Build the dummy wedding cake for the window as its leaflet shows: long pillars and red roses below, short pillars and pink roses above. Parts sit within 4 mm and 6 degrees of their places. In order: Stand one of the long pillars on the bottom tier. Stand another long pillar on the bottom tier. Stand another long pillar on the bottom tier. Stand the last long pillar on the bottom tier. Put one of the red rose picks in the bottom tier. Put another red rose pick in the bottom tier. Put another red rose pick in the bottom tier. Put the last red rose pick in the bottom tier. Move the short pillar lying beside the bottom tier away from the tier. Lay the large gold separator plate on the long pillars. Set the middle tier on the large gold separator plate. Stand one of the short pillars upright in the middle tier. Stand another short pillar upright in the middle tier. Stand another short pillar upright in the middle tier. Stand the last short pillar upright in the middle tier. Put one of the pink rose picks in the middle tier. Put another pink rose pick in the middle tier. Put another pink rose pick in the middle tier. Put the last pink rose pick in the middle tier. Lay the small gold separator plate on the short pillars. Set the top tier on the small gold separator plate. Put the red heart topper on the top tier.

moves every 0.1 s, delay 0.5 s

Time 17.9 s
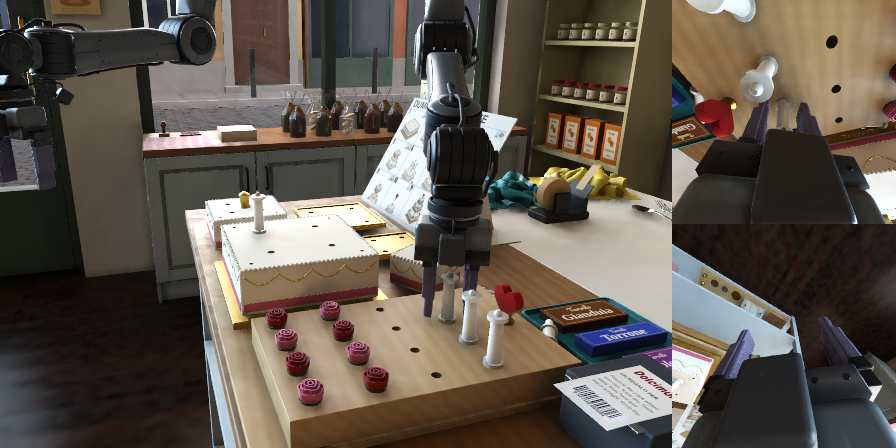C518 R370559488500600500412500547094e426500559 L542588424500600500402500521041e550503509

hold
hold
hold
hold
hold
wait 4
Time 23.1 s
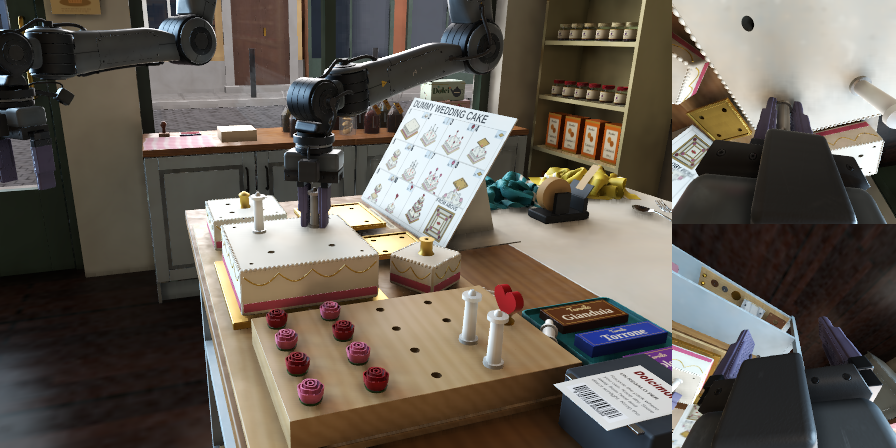C518 R370559489500600500412500547094e426500559 L494577489500600500402500521023e568502536

hold
hold
hold
L500485499500500500504
L500468499
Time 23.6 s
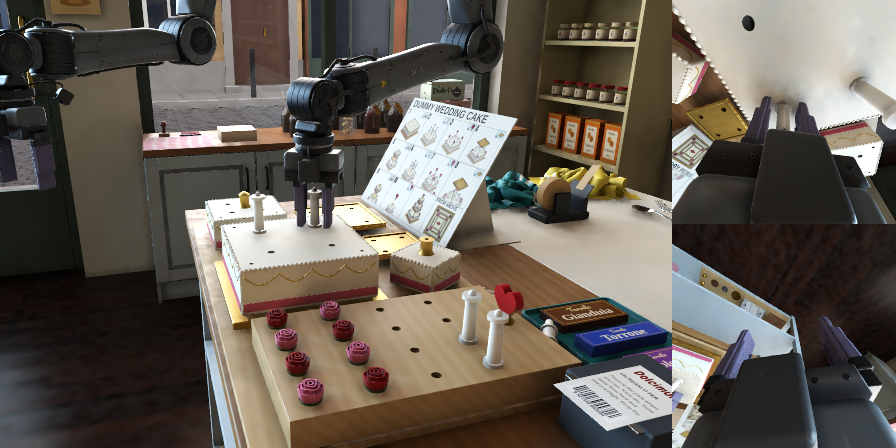C518 R370559488500600500412500547094e426500559 L494577489500600500402500520037e568502536

L500458499
L502456497
L511467484500502500500
L521482468500504500500
L527494459501504499500
L529501457501504499500
L530504456500504500500
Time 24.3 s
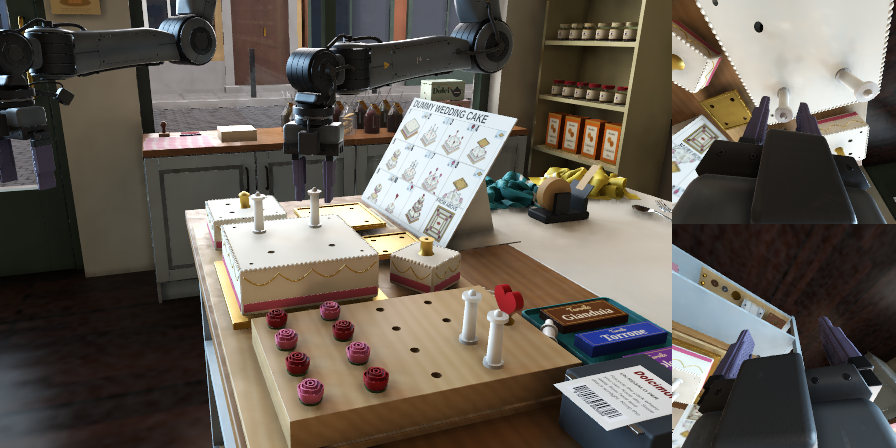C518 R370559489500600500412500547094e426500559 L494560489500600499402500520041e573501532

L530505457499504500500
L530505456499504500500
L530504455500504499500
L529504456500504499500
L530504456499505500500
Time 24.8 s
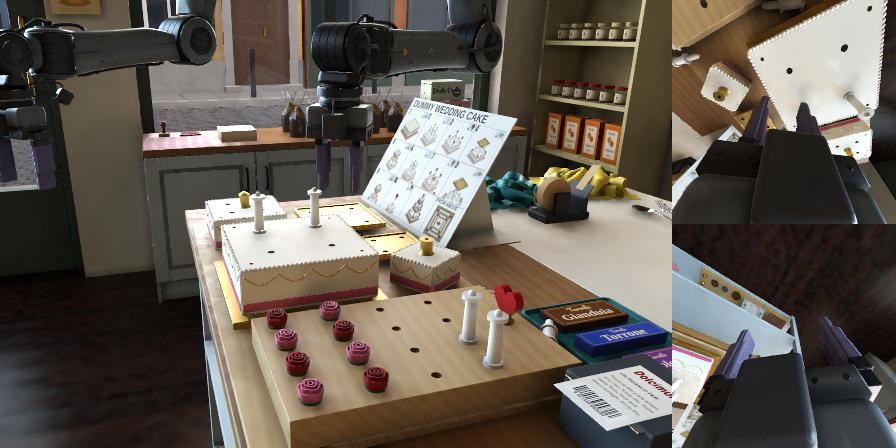C518 R370558488500600500412500547094e426500559 L508557467500600501404500527041e566502537

L530504456499504500500
L530504456499504499500
L530504456500504499500
L530504457500504500500
L528507458499504500500
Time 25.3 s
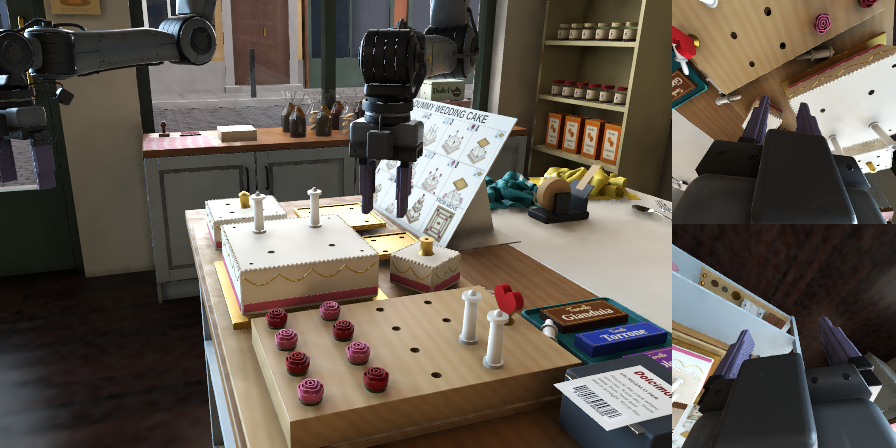C518 R370559488500600500412500547094e426500559 L524559443499600500406499535041e554504529

L526512460499504500500
L520516471
L511516484500501500500
L504511495
hold
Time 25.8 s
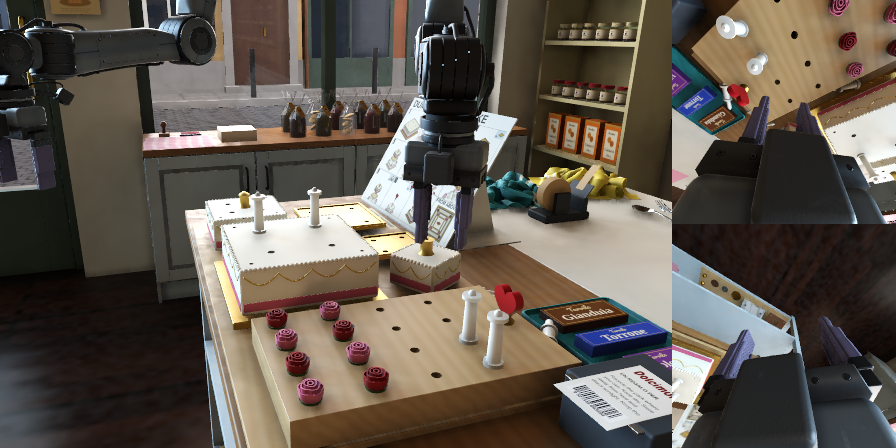C518 R370559488500600500412500547094e426500559 L540562419500600500410499543041e550503509

hold
L500500500
hold
hold
hold
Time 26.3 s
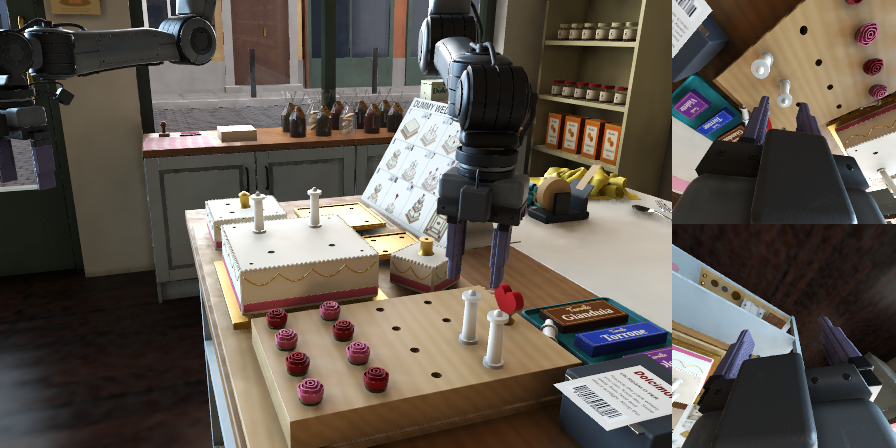C518 R370559489500600500412500547094e426500559 L546568411499600501411499545041e551501500

L500510500
L500521500500501499500
L499527500
L500530500
L500529500
L500525501
L500519500
L500513500
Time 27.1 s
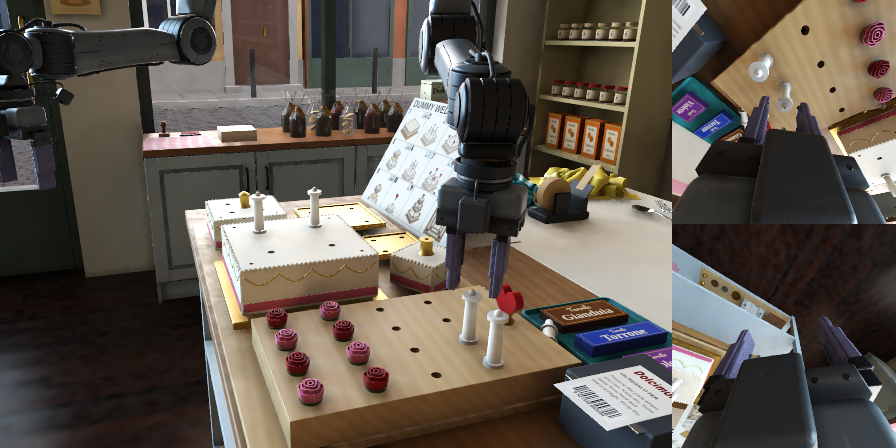C518 R370559489500600500412500547094e426500559 L546575411500600501411500546041e551501498

L500506500
L500502500
hold
hold
L500500500500500500460
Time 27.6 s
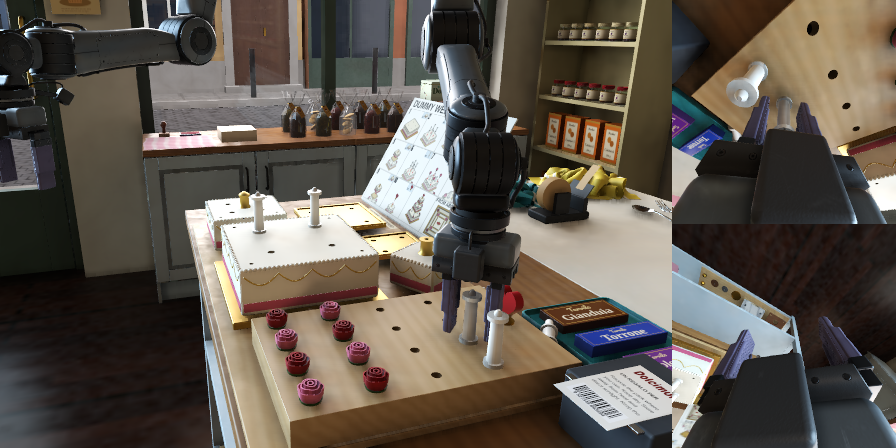C518 R370559489500600500412500547094e426500559 L546588411500600501411500546041e551499494

hold
hold
hold
hold
hold
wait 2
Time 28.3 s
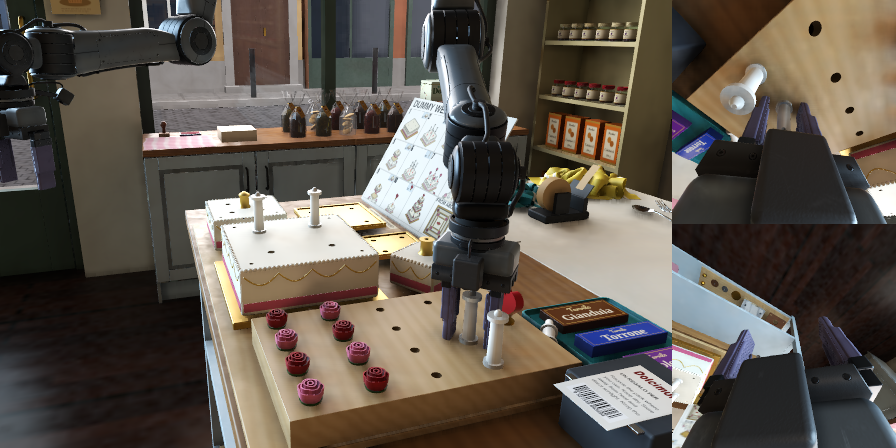C518 R370559489500600500412500547094e426500559 L546589411500600500411500546033e551499494

L500492500
L500483500
L500477500
L498475502
L485474510
L471476520
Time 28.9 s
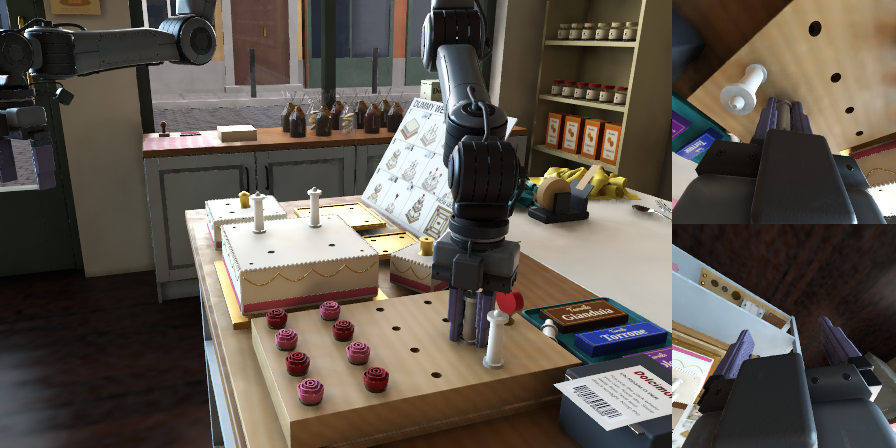C518 R370559488500600500412500547094e426500559 L546588411500600500411500546023e551500495

L461482527
L457486529
L456488529
L456488529500500501500
L457488530
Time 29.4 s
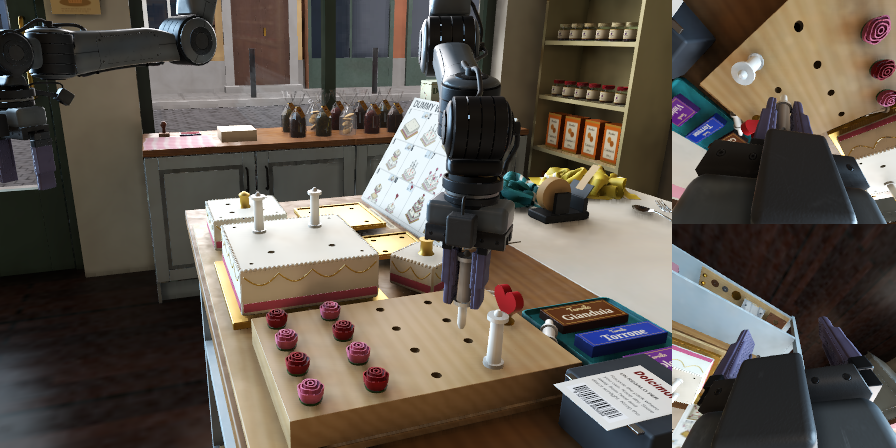C518 R370559488500600500412500547094e426500559 L540574415500600500411500546023e550502504

L457489530
L456489529
L456488529
L457488530
L457489530
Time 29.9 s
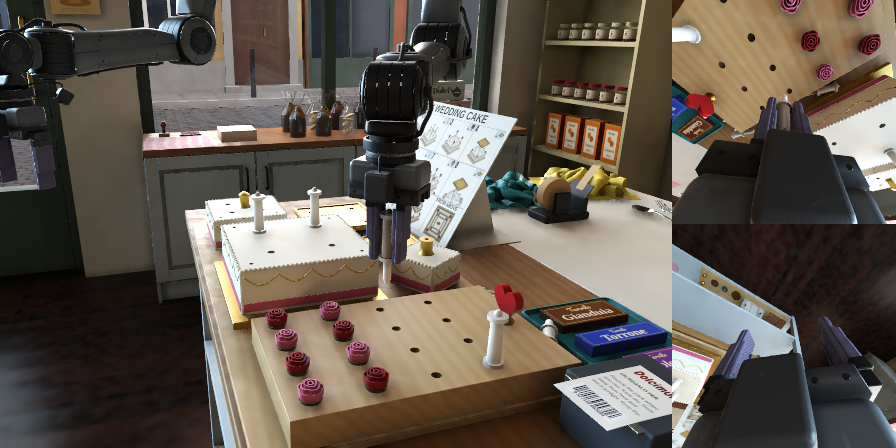C518 R370559489500600500412500547094e426500559 L516567432500600500411500545023e549504516

L457492529
L459496527
L469504521
L481511513
L492509506
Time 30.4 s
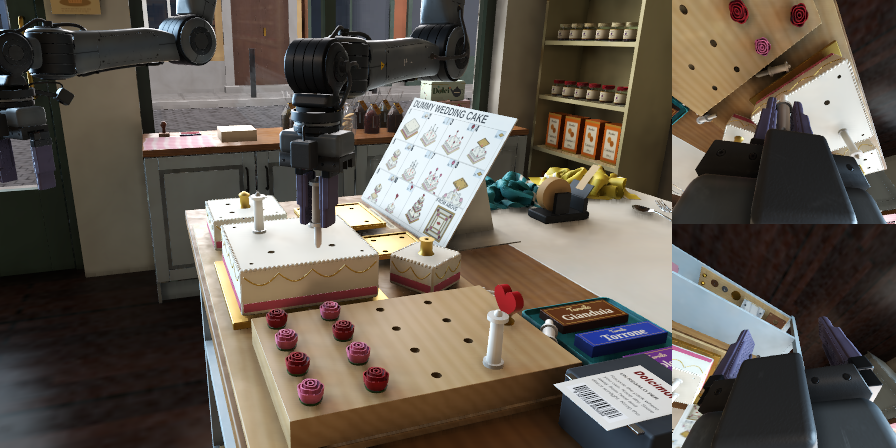C518 R370559489500600500412500547094e426500559 L492560448500600500411500545023e549504518

hold
hold
hold
hold
L500506500
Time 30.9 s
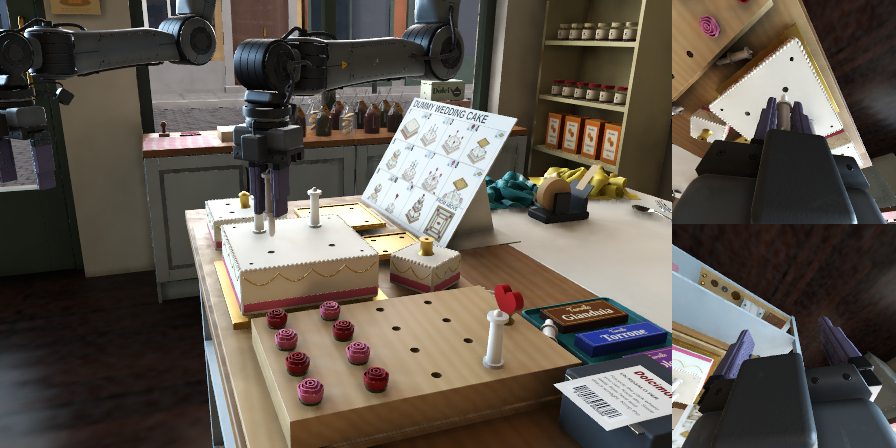C518 R370559489500600500412500547094e426500559 L478562458500600500411500545023e546504517

L500513500
L500514500
L500512500500500499500
L500510500
L500510500
L500513500
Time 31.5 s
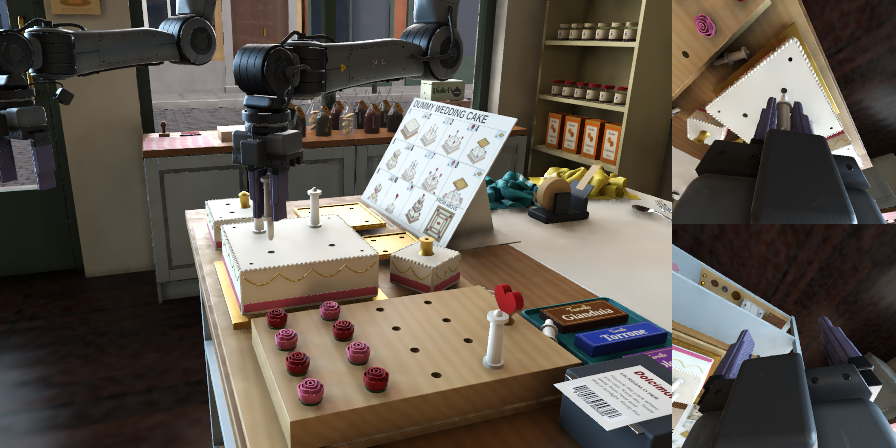C518 R370559488500600500412500547094e426500559 L478565458500600500411500545023e545504518

L500515500
L500515500
L500514500
L499508500
hold
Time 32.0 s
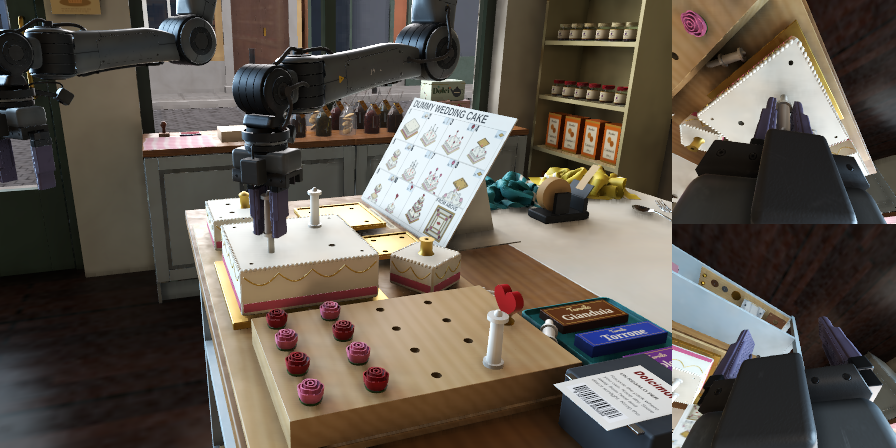C518 R370559489500600500412500547094e426500559 L478572458501600500411501545023e544504518

hold
L500500500500500500514
hold
hold
hold
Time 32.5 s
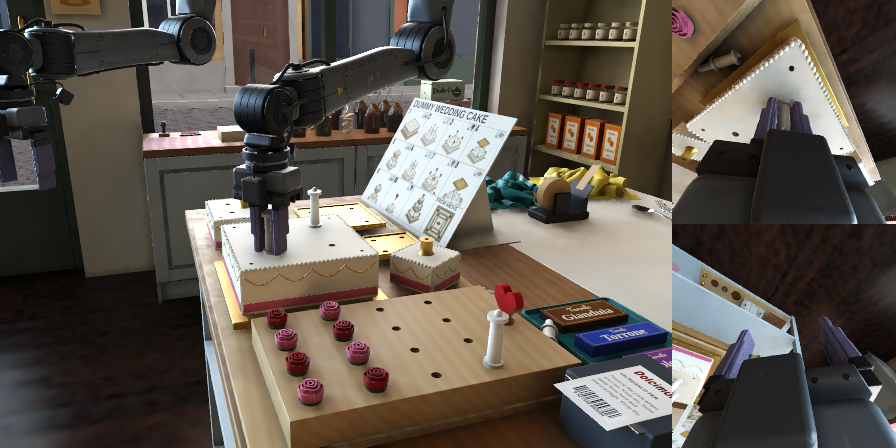C518 R370559488500600500412500547094e426500559 L478577458501600500411501545023e542504518

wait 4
L500485500500500500504
L500468500
L500458499
L503455498
L514462488
